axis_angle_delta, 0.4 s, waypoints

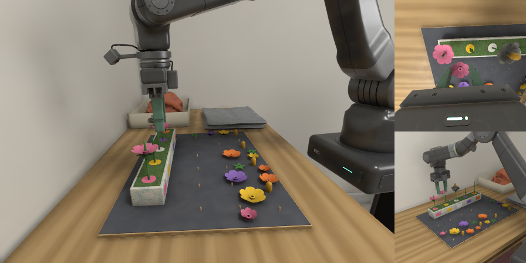R 687 54 174, 0 0 -100, -8 -100 0, 42. Camera 673 522 309, -14 -94 -33, -99 16 -3

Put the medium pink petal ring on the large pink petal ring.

position: 3.5 4.2 0.2; rotation: 0.00 0.05 -1.00 2.6; gripper: 4.2
